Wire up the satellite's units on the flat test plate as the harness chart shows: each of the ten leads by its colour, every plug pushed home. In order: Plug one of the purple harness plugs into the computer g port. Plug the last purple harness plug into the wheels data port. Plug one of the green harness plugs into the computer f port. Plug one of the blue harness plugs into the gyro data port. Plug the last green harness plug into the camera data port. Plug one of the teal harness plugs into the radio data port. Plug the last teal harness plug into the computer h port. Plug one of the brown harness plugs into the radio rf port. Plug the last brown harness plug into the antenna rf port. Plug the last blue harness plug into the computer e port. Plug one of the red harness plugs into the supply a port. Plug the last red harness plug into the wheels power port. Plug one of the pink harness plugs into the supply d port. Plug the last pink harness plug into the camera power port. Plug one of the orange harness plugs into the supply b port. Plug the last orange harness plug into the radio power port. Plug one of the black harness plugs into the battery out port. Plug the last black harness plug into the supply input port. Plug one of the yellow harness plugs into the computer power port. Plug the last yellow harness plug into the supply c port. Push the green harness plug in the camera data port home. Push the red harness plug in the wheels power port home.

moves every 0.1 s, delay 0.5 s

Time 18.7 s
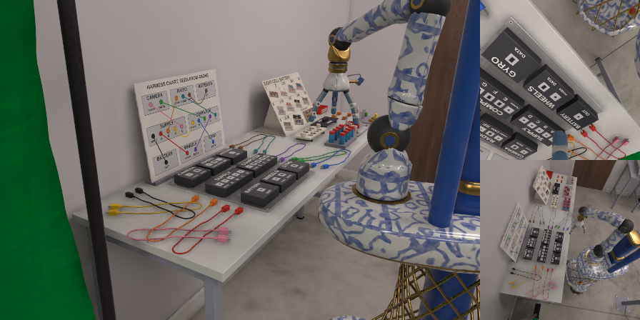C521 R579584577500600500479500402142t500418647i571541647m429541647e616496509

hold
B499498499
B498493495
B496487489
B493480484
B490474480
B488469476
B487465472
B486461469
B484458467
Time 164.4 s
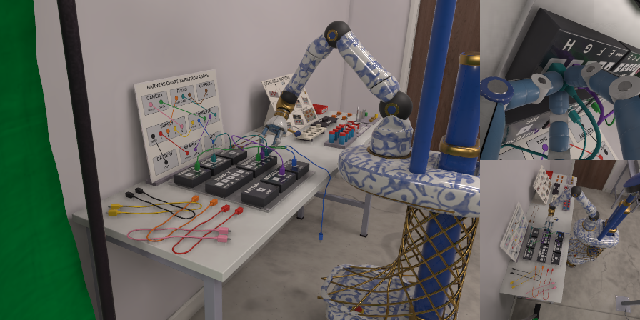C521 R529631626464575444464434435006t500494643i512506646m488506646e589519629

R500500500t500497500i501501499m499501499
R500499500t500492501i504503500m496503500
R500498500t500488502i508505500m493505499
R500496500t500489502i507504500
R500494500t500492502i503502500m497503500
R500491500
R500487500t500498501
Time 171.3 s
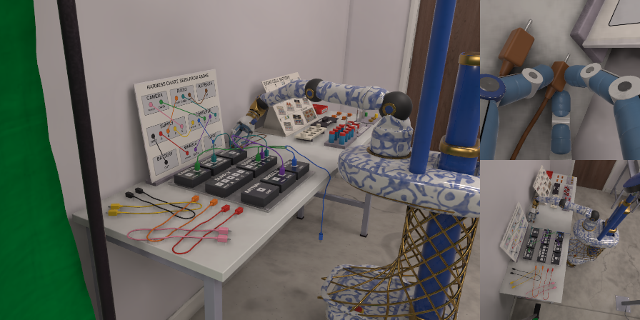C521 R492642680446567449417463541015t500485646i512507647m485510647e578575655

R500486500i501500500e498490496
R500485500
R500490500m506492496
hold
hold
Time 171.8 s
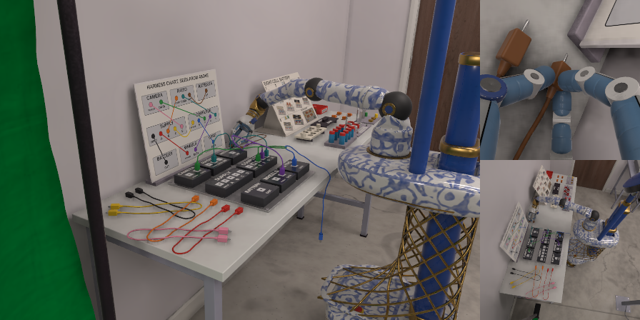C521 R492641680445567449417463540008t500486646i506503643m487510646e578574655

R500499499
hold
hold
Rt500507497i498500500m507491496
R500499500t500511494i493497497m512488492
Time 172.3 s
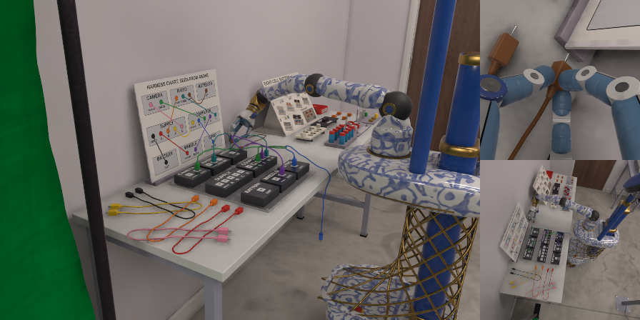C521 R492635680446567449417463540009t500486646i507504643m487509646e578570654

Rt500512494i493496496m513487491
R500498500t500512494m514487491
hold
hold
R500499500
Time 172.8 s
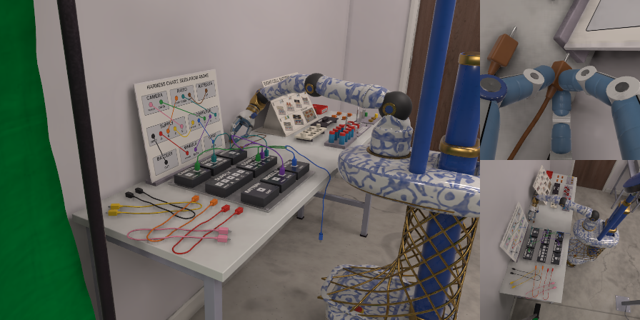C521 R492635680446567449417463540009t500486646i507504643m487509646e578570653

Rt500512494i495497498m513486491
hold
hold
R509492496
R518483492
R520473489502499500500t500513493m515486490
